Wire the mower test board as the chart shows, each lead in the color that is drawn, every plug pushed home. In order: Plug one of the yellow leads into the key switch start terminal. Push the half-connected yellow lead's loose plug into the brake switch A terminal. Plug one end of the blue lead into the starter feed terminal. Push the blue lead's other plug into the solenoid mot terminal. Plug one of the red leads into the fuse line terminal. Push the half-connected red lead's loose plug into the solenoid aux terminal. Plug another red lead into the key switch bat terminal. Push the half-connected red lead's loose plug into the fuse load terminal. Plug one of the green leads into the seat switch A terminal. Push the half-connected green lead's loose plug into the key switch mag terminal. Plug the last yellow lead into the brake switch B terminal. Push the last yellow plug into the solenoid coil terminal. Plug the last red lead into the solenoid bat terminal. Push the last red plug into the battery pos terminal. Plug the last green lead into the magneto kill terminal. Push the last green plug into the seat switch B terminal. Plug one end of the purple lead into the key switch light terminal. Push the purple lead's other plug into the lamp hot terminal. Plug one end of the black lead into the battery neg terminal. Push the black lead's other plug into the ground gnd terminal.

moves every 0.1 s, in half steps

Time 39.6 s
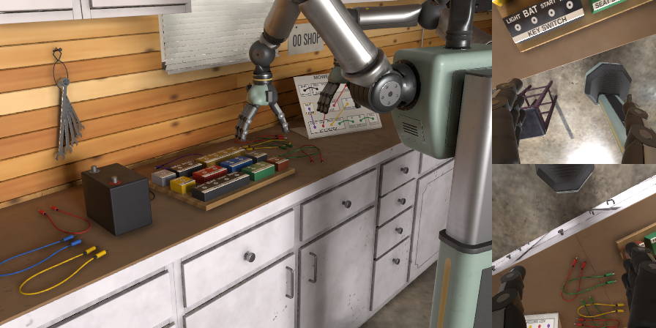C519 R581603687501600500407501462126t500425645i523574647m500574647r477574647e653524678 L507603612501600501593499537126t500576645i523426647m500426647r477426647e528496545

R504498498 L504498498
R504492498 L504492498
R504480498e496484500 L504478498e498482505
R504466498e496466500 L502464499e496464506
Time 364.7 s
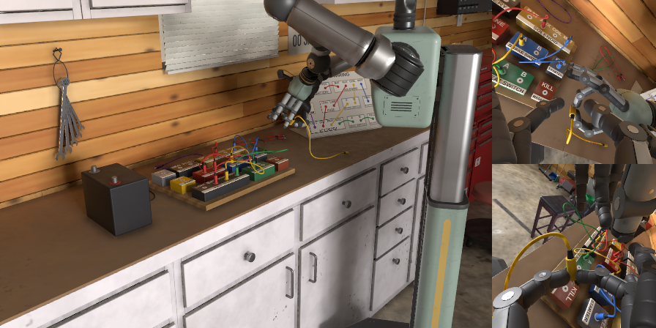C519 R536618689460544419416448514005t500486629i523577645m500509628r477578645e635559771 L533601683463574556538457582025t500522645i523400631m500480646r477398629e521509591

hold
hold
hold
hold
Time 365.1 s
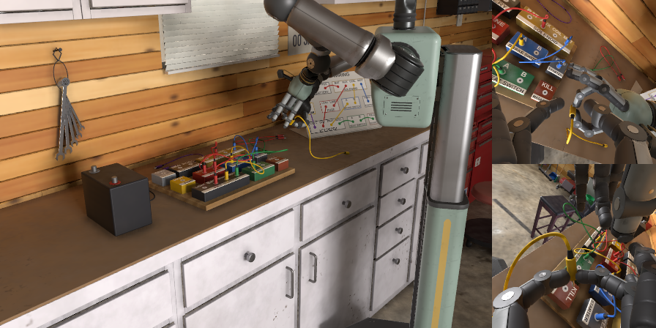C519 R536618689460544419416448514005t500486629i523577645m500509628r477578645e635559771 L533601683463574556538457582025t500522645i523400631m500480646r477398629e521509591

hold
hold
hold
hold
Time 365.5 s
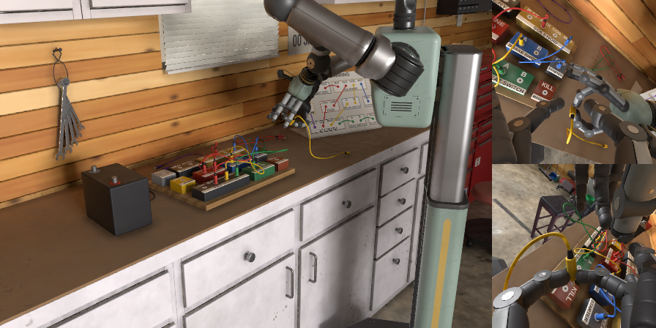C519 R536618689460544419416448514005t500486629i523577645m500509628r477578645e635559771 L533601683463574556538457582025t500522645i523400631m500480646r477398629e521509591

hold
hold
hold
hold
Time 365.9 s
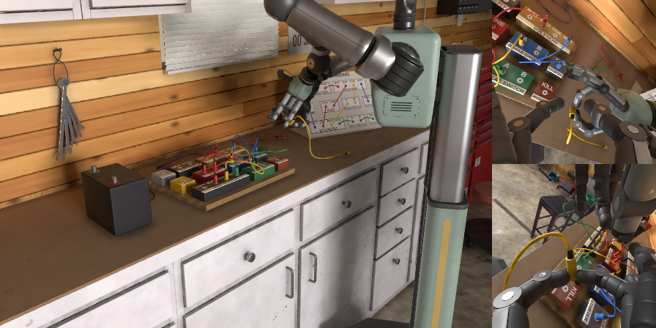C519 R536618689460544419416448514005t500486629i523577645m500509628r477578645e635559771 L533601683463574556538457582025t500522645i523400631m500480646r477398629e521509591

hold
hold
L504504498
L507512501500502500500
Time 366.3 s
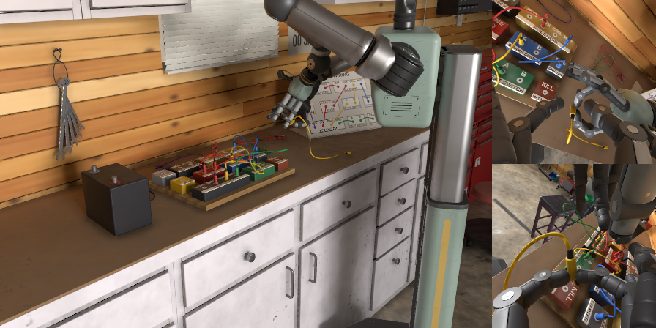C519 R536618689460544419416448514005t500486629i523577645m500509628r477578645e635559771 L533601683463574556538458582025t500522645i523400631m500480646r477398629e521509591

L510522504503502501500
L514530507504502500500
L518536508
L520536507502502499500
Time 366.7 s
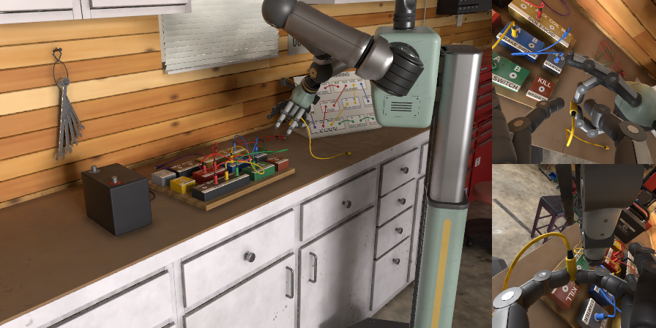C519 R536618689460544419416448514005t500486629i523577645m500509628r477578645e635559771 L536609685464573558540456581025t500522645i523400631m500480646r477398629e520514596

L519528505
R503498497 L517520500t500497500i500498498m500501500
L513512499t500497499m500503499
L510508498t500492498i500499499m500510497r500502501
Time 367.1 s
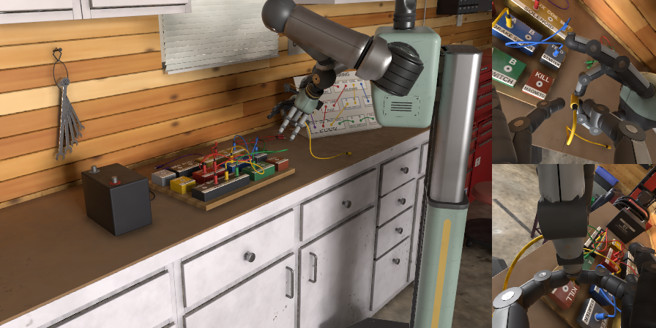C519 R536618689460544419416448514005t500486629i523577645m500509628r477578645e635559771 L539613686465573558540456580021t500520645i523400632m500481646r477398629e520517601

Lt500499500i500497497m500502500r500500499
Lt500495499i500498498m500505499r500501500
Rt500508495m500488492 Lt500500501i500497497m500497502r500497497
Lt500497500m500502501
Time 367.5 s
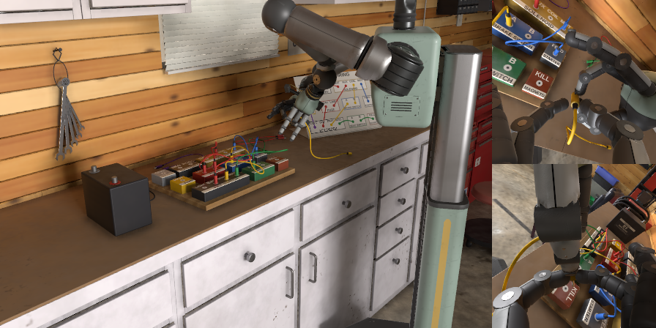C519 R536618689460544419416448514005t500486629i523577645m500509628r477578645e635559771 L540613686465573558540456580013t500517644i523401633m500486645r477402634e520518602

Lt500496500m500502501
Lt500496500m500504500
Lt500501500m500505500
Lm500505500
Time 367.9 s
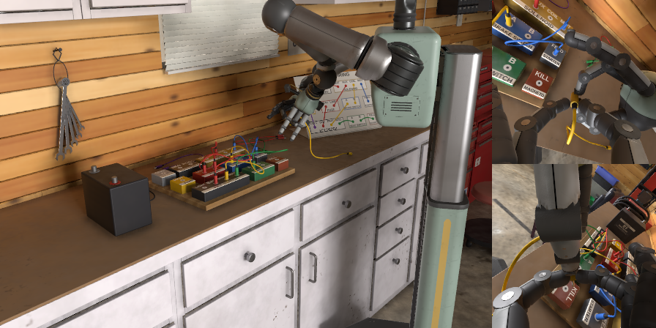C519 R536618689460544419416448514005t500486629i523577645m500510629r477578645e635559771 L540613686465573558540456580010t500516645i523401633m500488647r477402633e520518602

Lt500496499m500505498
Lt500485494i500499499m500518491r500498498
Lt500476489i500502502m500529482r500501501
Lt500475487i500505504m500532479r500504503
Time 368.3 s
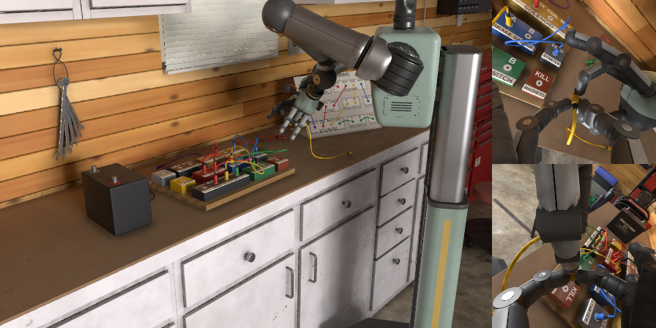C519 R536618689460544419416448514005t500486629i523577645m500510629r477578645e635559771 L540613686465573558540456580006t500513644i523403634m500490646r477404635e520518602

Li500506504m500533479r500505504
Li500506504r500506504
Li500505504r500506504
Li500507504
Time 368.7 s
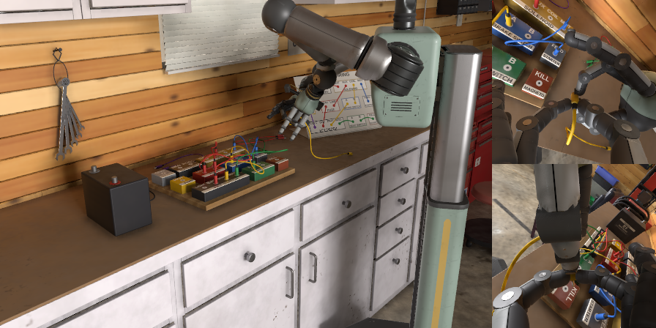C519 R536618689460544419416448514005t500486629i523577645m500510629r477578645e635559771 L540613686465573558540456580005t500513644i523410639m500490646r477410639e520518602

Lr500505503
hold
Li500504502r500504503
Li500505502r500504502
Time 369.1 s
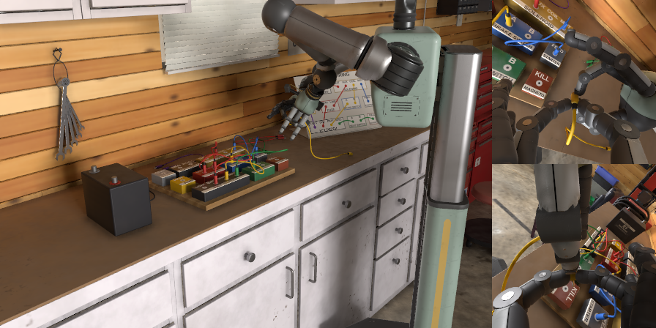C519 R536618689460544419416448514005t500486629i523577645m500510629r477578645e635559771 L540613686465573558540456580005t500513644i523417643m500490646r477414642e520518602

Li500505502r500502501
Li500504502r500499499
Li500503501r500501500
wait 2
Lr500503501
hold
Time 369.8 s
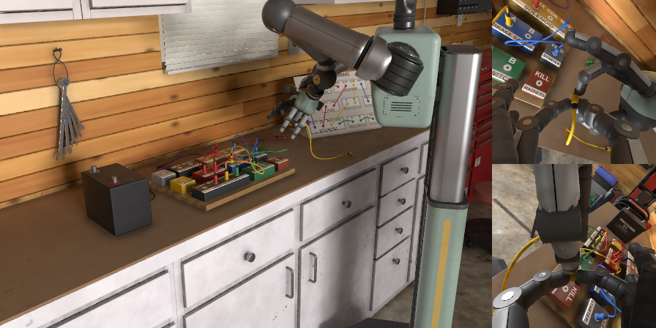C519 R536618689460544419416448514005t500486629i523577645m500510629r477578645e635559771 L540613686465573558540456580005t500513644i523423645m500490646r477419644e520518602

Lr500504502
hold
hold
hold
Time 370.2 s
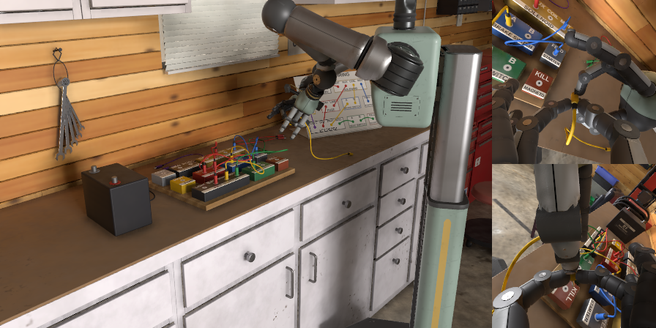C519 R536618689460544419416448514005t500486629i523577645m500510629r477578645e635559771 L540613686465573558540456580005t500513644i523423645m500490646r477422645e520518602

hold
Rt500507496m500489494
Rt500503498m500495497
Rt500499500m500500501
Rm500501500
Rt500499500
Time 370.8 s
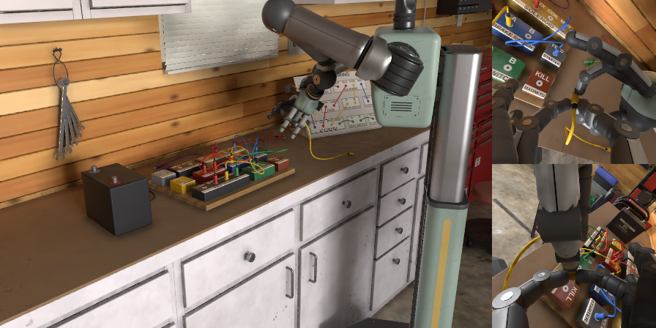C519 R536618689460544419416448514007t500485629i523577645m500510629r477578645e635559771 L539613686465573558540456580005t500513644i523423645m500490646r477422645e520518602

Rt500499500m500502499
Rt500497500m500503500
Rt500495500i500506497m500505500r500506497
Ri500514493m500505501r500515492
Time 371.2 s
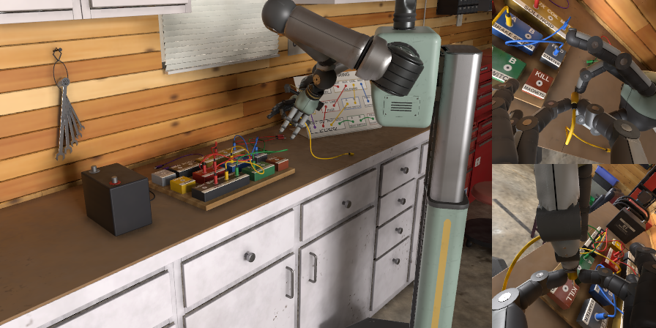C519 R536618689460544419416448514014t500482629i523580644m500514629r477581644e635559771 L540613686465573558540456580005t500513644i523423645m500490646r477422645e520518602

Ri500514492m500505501r500517490
Ri500513492r500515490
Ri500513491m500502501r500511492
Rr500508494
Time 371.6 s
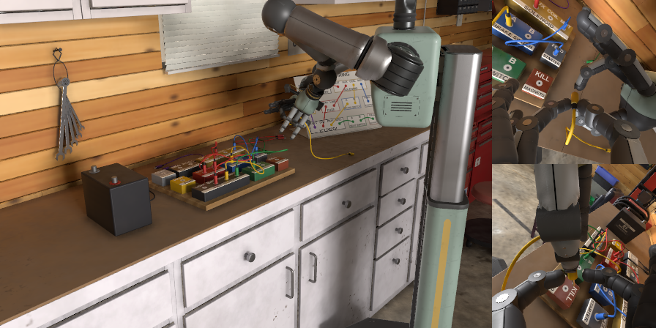C519 R536618689460544419416448514019t500480629i523595635m500517630r477597633e635559771 L540613686465573558540456580005t500513644i523423645m500490646r477422645e520518602

Ri500507494r500505496
hold
R504496500
R507492506
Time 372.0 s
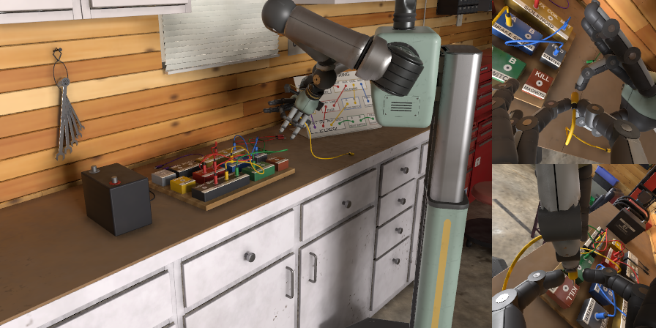C519 R537618690460544419416448514020t500480629i523602630m500518630r477602630e635559771 L539613686465573558540456580005t500513644i523423645m500490646r477422645e520518602

R511486515
R515480526
R518480538505496507500
R519484551508492514500
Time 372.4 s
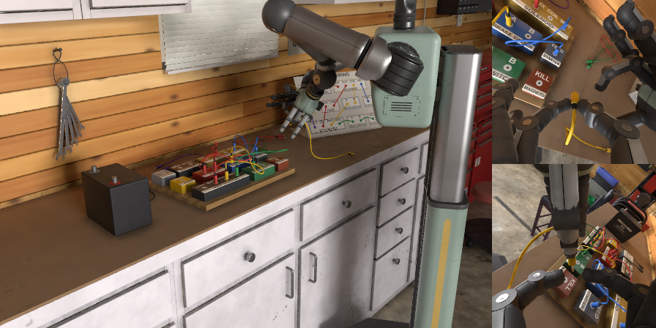C519 R539615695460544420416446512020t500480629i523602629m500518630r477602630e641556771 L540613686465573558540456580005t500513644i523423645m500490646r477422645e520518602

R519498562514486524500
R517514569523480536500
R522530569531472544500 L507500501
R527540567533468549500 L514502507
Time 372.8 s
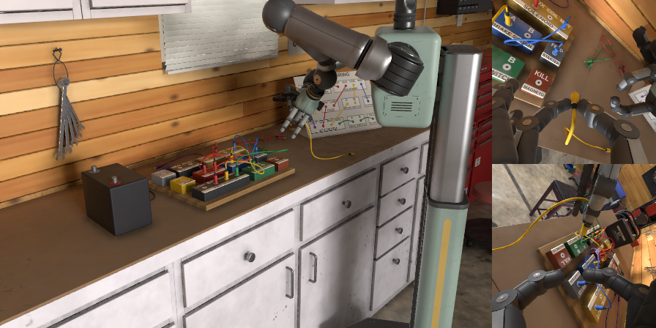C519 R544619712461547421436424486020t500480629i523602629m500518630r477602630e646553770 L540613687465573558540456580005t500513644i523423645m500490646r477422645e520518602

R536544563536466550500 L528506515
R547546556538464551500 L540510523
R556546548541464548500 L551514531
R568546544542462545500e529490491 L558516537e542508576
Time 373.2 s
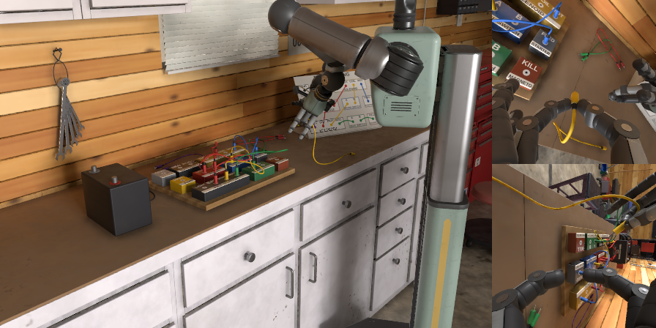C519 R555630725462555426476416451020t500480629i523602629m500518630r477602630e651551768 L549616693465573558540456580005t500513644i523423645m500490646r477422645e525519613

R578544537545458542500 L555514534
R585544532548454539500 L549512530
R593544522550452533500 L536508520
R599542516553450528500 L524504512
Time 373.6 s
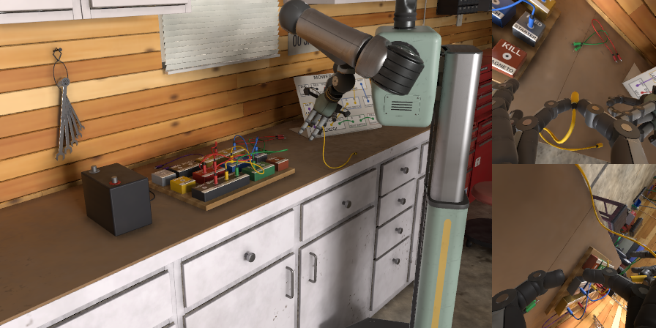C519 R571639732467567434515434426020t500480629i523602629m500518630r477602630e659546765 L558619699465573558540456580005t500513644i523423645m500490646r477422645e533521625

R606540511552450522500 L510502504
R609538507552450516500
R605534503549452510500e538462472
R590526498543458504500e529470475
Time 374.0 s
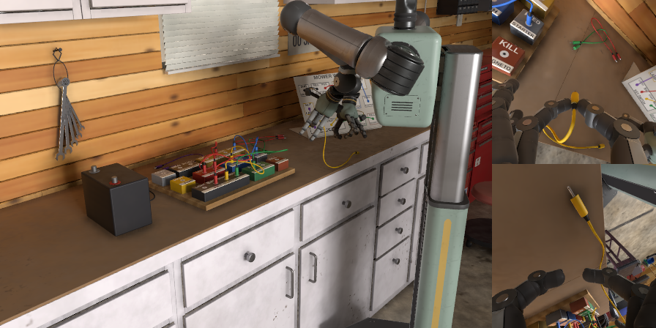C519 R597649734479587456554473421020t500480629i523602629m500518630r477602630e669537759 L559620700465573558540456580005t500513644i523423645m500490646r477422645e534522627

R569520495533468502500e520476481
R546512496522480500500 L501498497
R524506496511490500500
hold
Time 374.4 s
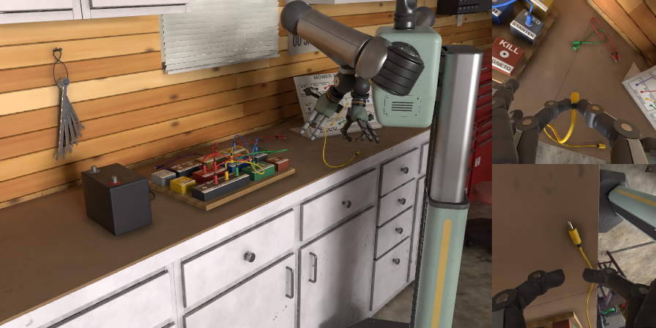C519 R606651734484593466565484426020t500480629i523602629m500518630r477602630e672532755 L559619700465573558540456580005t500513644i523423645m500490646r477422645e534522627

hold
R501498497
hold
R504498498500496500500
R510498504500490500500
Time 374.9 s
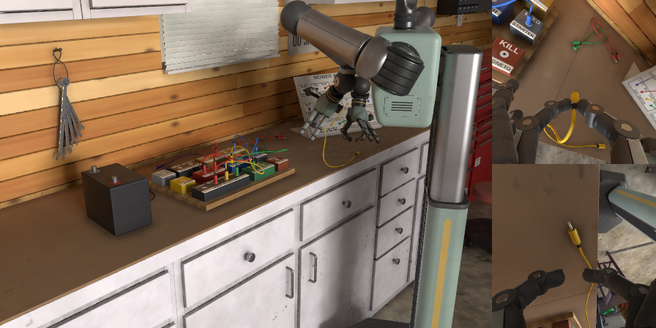C519 R606651734484593466565484426020t500480629i523602629m500518630r477602630e672532755 L559619700465573558540456580005t500513644i523423645m500490646r477422645e534522627

R518498508500482500500
R526498511500474500500
R527498513500472500500
R524498512502476499500
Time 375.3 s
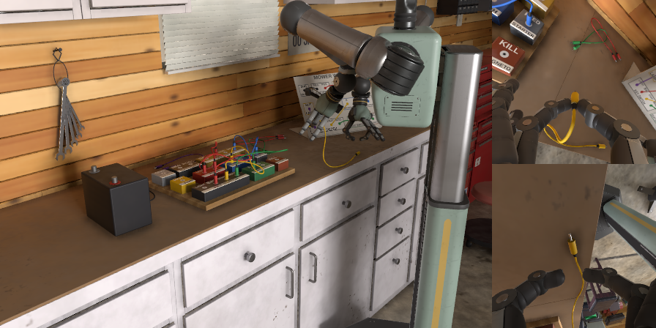C519 R611651737490593463577484439020t500480629i523602629m500518630r477602630e671531756 L559619700465573558540456580005t500513644i523423645m500490646r477422645e534522627

R517498506502482499500
R509498501
hold
hold
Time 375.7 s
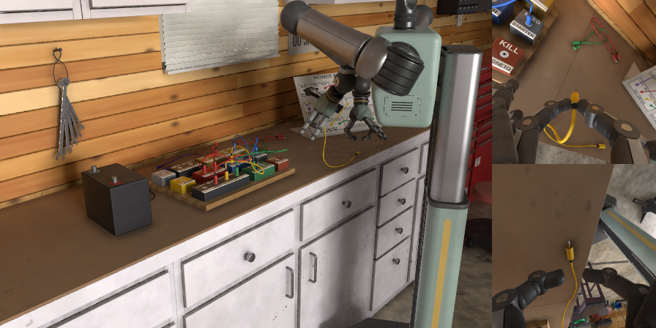C519 R613651738494593463582484445020t500480629i523602629m500518630r477602630e670531756 L559619700465573558540456580005t500513644i523423645m500490646r477422645e534522627

R501506497
R500516496
R500528494
R501536491
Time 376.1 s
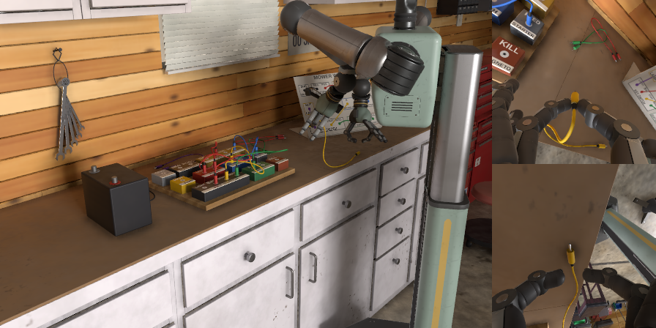C519 R613655738494593463582484445020t500480629i523602629m500518630r477602630e669532758 L559619700465573558540456580005t500513644i523423645m500490646r477422645e534522627

R501540491500500500500
R500540489
R501532491
R500520494t500502500m500499500
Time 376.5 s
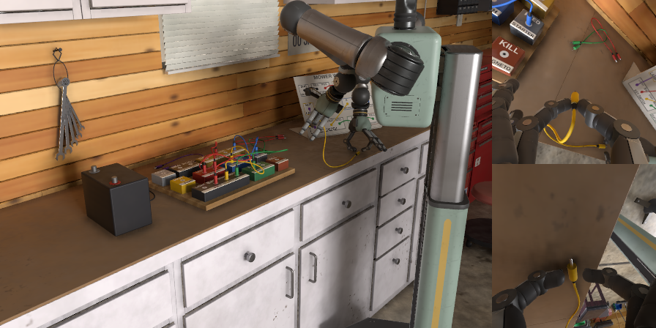C519 R612664736494593463582483445020t500480629i523602629m500518630r477602630e664537761 L559619700465573558540456580005t500513644i523423645m500490646r477422645e534522627

R500512496t500502499m500498499
R503506497t500504498i500497503m500494497r500498502
R505504496t500506497i500495505m500490495r500495504
Rt500506498i500494505m500490495r500492506
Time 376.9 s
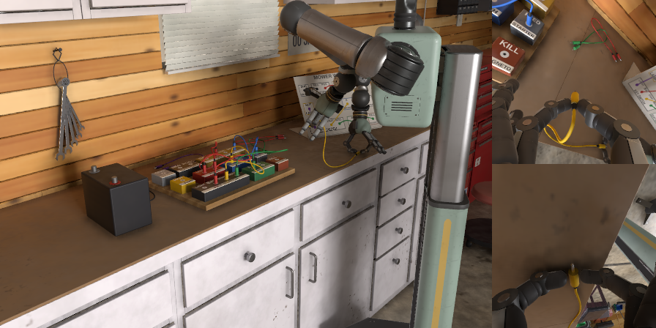C519 R612665736493593463582484445014t500483627i523601630m500514628r477601630e663538762 L559619700465573558540456580005t500513644i523423645m500490646r477422645e534522627

Rt500505499i500494505m500493497r500493505
Rt500498502i500504496m500502503r500505496
Rt500501501i500502498m500497501r500504497
Rt500504499i500498502m500492497r500497502
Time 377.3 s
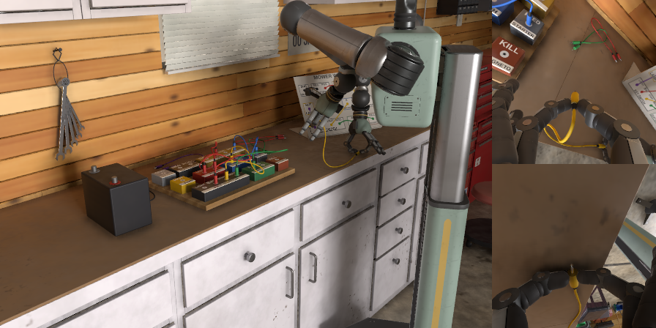C519 R612666736494593463582484445008t500485626i523599632m500511628r477599632e663538762 L559619700465573558540456580005t500513644i523423645m500490646r477422645e534522627

Rt500502499i500494505m500494497
Rt500505499i500494505m500492497r500494505
Rm500491496r500493504
Ri500497502r500494504
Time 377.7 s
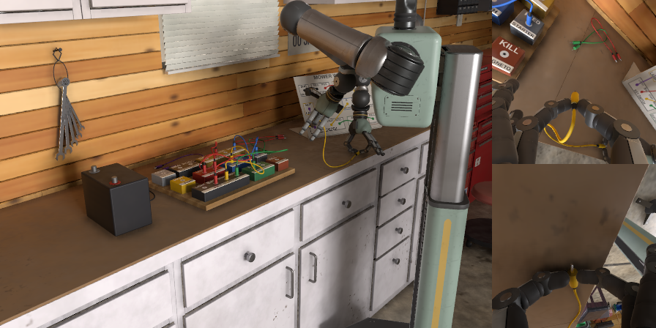C519 R612665736494593463582484445007t500486627i523594637m500510628r477593637e663538762 L559619700465573558540456580005t500513644i523423645m500490646r477422645e534522627

Rt500506498m500489495r500497502
Rt500507498i500498501m500488494r500495503
R500500496t500507497i500496502m500487493 L501498497502500499500
R500494496t500508497i500495503 L497496493504498494500
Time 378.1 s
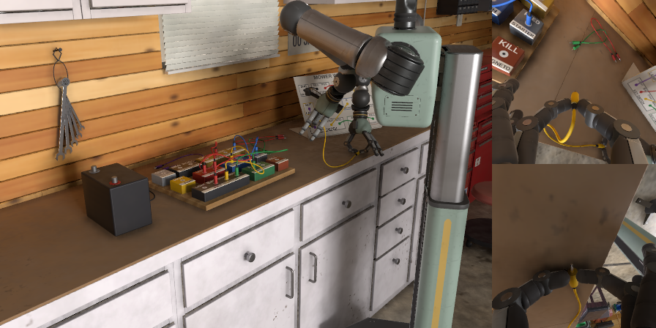C519 R612665736494593463582484445006t500486628i523589639m500510629r477585642e663538762 L559619700465573559539455580005t500513644i523423645m500490646r477422645e534522626

R500484496i500494504m500486492r500496502e509500494 L491494484505494487500
R496466495498500501500i500493504m500488493r500496502e517490489 L483492474507490475500
R490452491493498503500t500505498m500492496r500495502e519482488 L473490466510488466500
R473442481484494509500t500504498i500497501m500493496r500496502e513488490 L465488456512484454500
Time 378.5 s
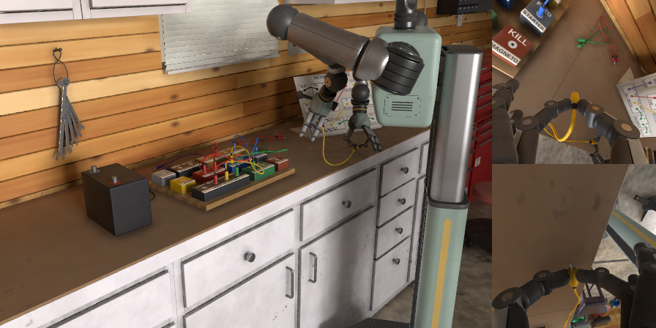C519 R611659735493592461582483446006t500486629i523583643m500510630r477581644e667536760 L556618696473575560526445580005t500513644i523423645m500490646r477422645e523524614

R451438475476492514500i500498501r500496501e506500498 L458488450513480447500
R429440464467490520500i500497501m500492495r500498501 L457486448510478446500
R411442456461488527500t500506497m500490494 L455486447508478445500
R404446451460486529500m500489493 L453484444503478445500
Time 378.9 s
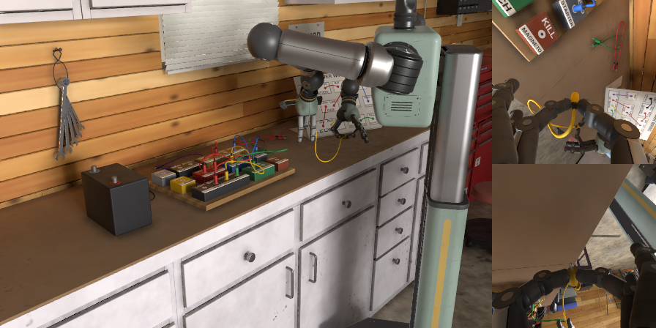C519 R593644726483576437589485458006t500486629i523579645m500509630r477578645e665538761 L545615684497577563483437576005t500513644i523423645m500490646r477422645e509534581

R399444448462486528500t500507496i500499500m500488492 L450482441499478444500e492530369
R397444445466488529500t500508495m500486491 L446482436495476446500e504520382
R397444445473488528500t500509495 L442482433492474449500e512512396
R397444445477488529500t500510494m500485490 L438480428488474455500
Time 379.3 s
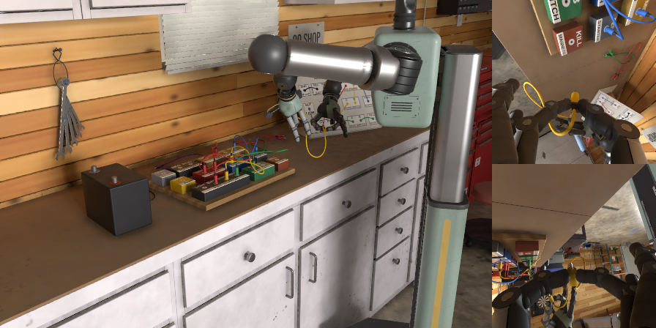C519 R570632714476555420595496470006t500486629i523578645m500509630r477578645e656547766 L532611670516577561446455571005t500513644i523423645m500490646r477422645e509539555

R395442444481490527500 L437478426483476459500
R396442445485492526500 L437478426479476465500
R396444445487492527500 L437478426478478472500
R397444445487492527500t500509495i500499501m500486491 L440478427477480481500
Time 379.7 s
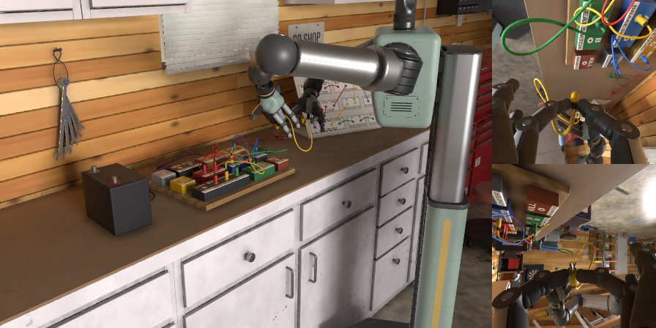C519 R547619702473540412596512476006t500486629i523578645m500509630r477578645e642556770 L519607654525581553426480565005t500513644i523423645m500490646r477422645e514537541

R397442443489494526500m500485490 L437478426473482487500e513464488
R397442443489494526500t500510494 L437478426471486492500e510456503
R400444446491494525500 L441478429471490499500e508454510
R411450452492496523500 L446480436474492504500
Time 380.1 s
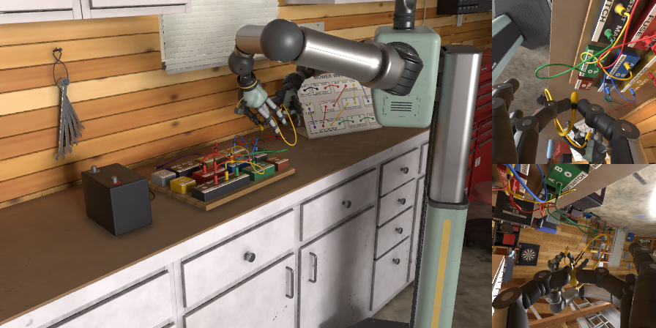C519 R524607690472528408594528480006t500486629i523577646m500509630r477578645e624564772 L504602638524589539419496559005t500513644i523423645m500490646r477422645e516529539

R422456458491498521500 L454482445474496506500
R447468470493498516500 L469488461481498506500
R468478481496498510500t500508496m500487492 L483492474487500505500
R487488490m500488493 L495496487
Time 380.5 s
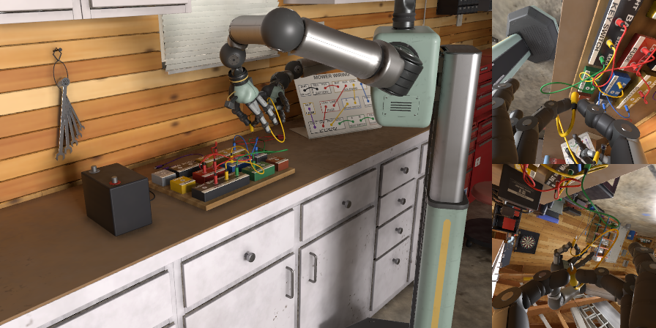C519 R513601685472521406591536481006t500486629i523577646m500509630r477578645e612568770 L498600631521593529418500558005t500513644i523423645m500490646r477422645e517523542

Rt500505498m500492496r500499500
L501498497498500501500
Rm500492495
hold
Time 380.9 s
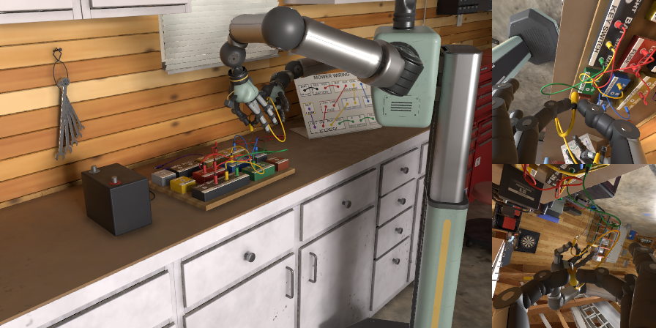C519 R513601685471521406591536480006t500486629i523577646m500509630r477577645e612568770 L498600630520594528418500558005t500513644i523423645m500490646r477422645e517523542

Lt500477489m500534478 B500500499
B500500491
B499500478
B499500464
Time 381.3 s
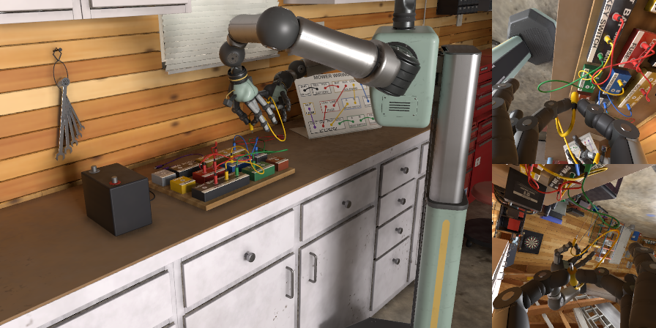C519 R516601689467521408590536476006t500486629i523577646m500509630r477577645e617568770 L498600636521594527421500561005t500513644i523423645m500490646r477422645e515523546

L505498502 B499500452
B498500441
B498500434
B498500429
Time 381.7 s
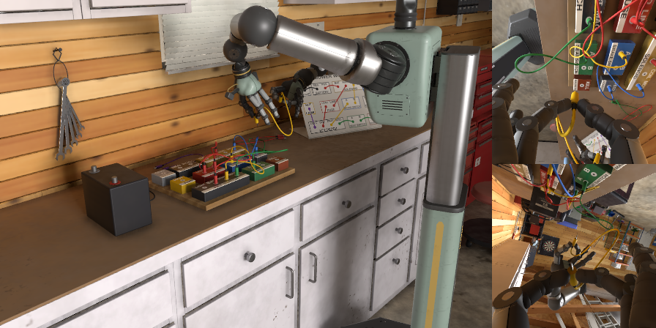C519 R531601709451521416584536460006t500486629i523577646m500509630r477577645e643568769 L504600659526594522434500575005t500513644i523423645m500490646r477422645e504523566

R501498497 B498500428
B498500431
B498500436
B498500444
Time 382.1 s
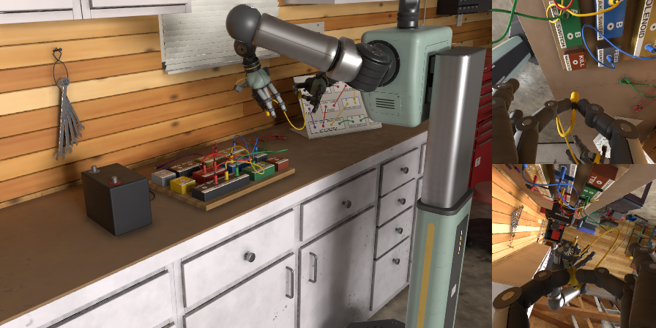C519 R551601726435521427574536444006t500486629i523577646m500509630r477577645e673568763 L514600683530594516450501587005t500513644i523423645m500490646r477422645e496523592

B499500453
B500500468
B500500482
hold
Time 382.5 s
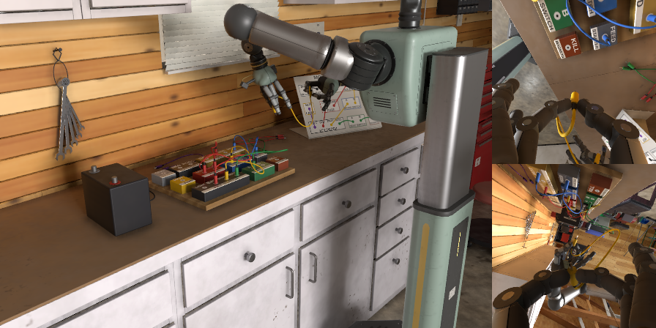C519 R560601733428521433569536437006t500486629i523577646m500509630r477577645e688568757 L520600693531594514458501591005t500513644i523423645m500490646r477422645e493523606

hold
hold
hold
hold
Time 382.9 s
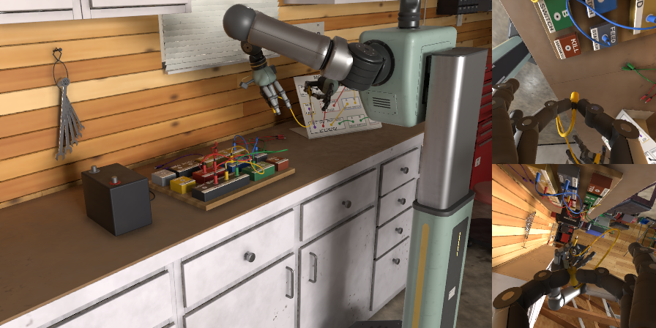C519 R560601732429521433569536438006t500486629i523577646m500509630r477577645e688568757 L520600692531594514458500591005t500513644i523423645m500490646r477422645e493523606

R493500499501502502500 L492504497496492502500
R483502500501504502500 L479514496491482504500
R467504503503506503500 L457528496486472508500
R452506504504510505500 L439538494481464512500
